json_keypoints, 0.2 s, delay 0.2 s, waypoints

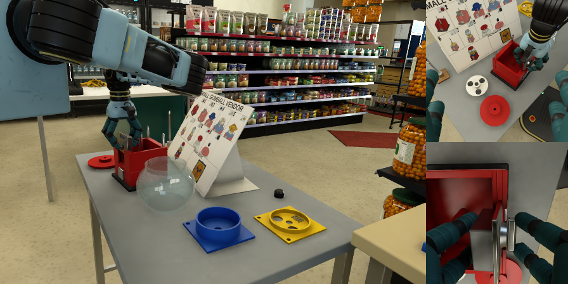R 347 96 136, 1 -2 -100, -99 17 -1, 34, tips 19 -25 131, 19 25 130, -19 25 131, -19 -25 131. L 345 332 388, 38 -67 -63, -87 -49 0, 112, tips 19 66 131, 19 -66 131, -19 -66 131, -19 66 131. Base. Camera -136 -734 432, 70 65 -30, 69 -72 3
{"right": {"points": [346.1, 98.3, 256.4, 373.7, 91.0, 136.7, 320.3, 100.1, 136.1], "thumb": [18.5, -25.2, 130.7], "index": [18.6, 25.2, 130.4], "middle": [-18.6, 25.4, 130.7], "ring": [-18.6, -25.1, 130.7]}, "left": {"points": [299.9, 412.9, 464.3, 287.9, 299.9, 388.0, 402.8, 364.3, 388.3], "thumb": [18.6, 66.1, 131.0], "index": [18.6, -66.1, 131.0], "middle": [-18.6, -66.1, 131.0], "ring": [-18.6, 66.1, 131.0]}, "base": [0.0, 0.0, 0.000]}

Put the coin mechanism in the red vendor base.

{"right": {"points": [346.1, 98.1, 244.1, 366.3, 92.2, 124.4, 327.4, 98.8, 124.0], "thumb": [18.5, -8.6, 125.2], "index": [18.6, -2.6, 118.7], "middle": [-18.6, -0.8, 120.9], "ring": [-18.6, -0.6, 121.4]}, "left": {"points": [299.8, 412.4, 464.8, 288.1, 299.5, 388.3, 403.0, 363.8, 389.2], "ring": [-18.6, 66.2, 131.0]}, "base": [0.1, 0.0, 0.000]}
